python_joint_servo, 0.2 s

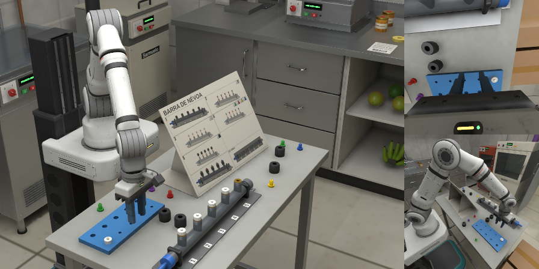R joints 40 31 102 0 48 -40, 472 -341 81, 0 1 -100, 0 -100 -1, 34. Torso joints 495. Camera 1303 -1326 987, -47 75 -46, 85 53 -1
arm.servo_j([0.693, 0.543, 1.774, 0.005, 0.834, -0.701])
arm.gripper.move(0.034)
torso.move(0.495)

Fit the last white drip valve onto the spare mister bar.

arm.servo_j([0.790, 0.572, 1.757, -0.003, 0.820, -0.791])
